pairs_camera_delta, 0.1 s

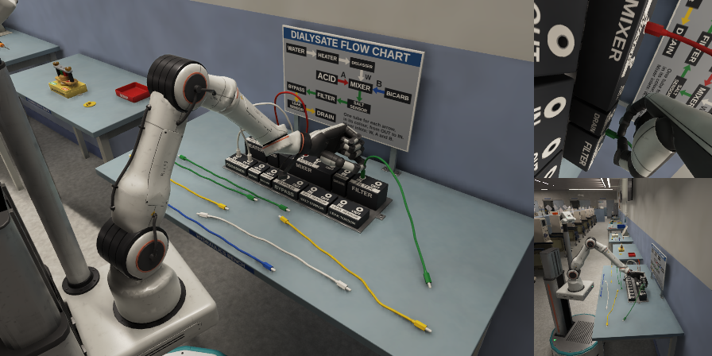R 296 -35 1289, 86 47 -20, 44 -48 76, 0, tips 25 56 156, 32 76 159, 9 63 93, -14 60 83, -31 58 75. Base. Camera 836, -5 -82 -57

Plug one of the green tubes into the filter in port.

position x=-1 y=+4 z=+1 rotation rx=-0.4 ry=-0.2 rz=+0.3 grip=+1 thumb thumb_x=+0 thumb_y=-2 thumb_z=-3 index index_x=-5 index_y=+1 index_z=-5 middle middle_x=+0 middle_y=-1 middle_z=+8 ring ring_x=+0 ring_y=-1 ring_z=+5 little little_x=+1 little_y=-2 little_z=+4 | base forward=+0 left=+0 turn_left=+0.0
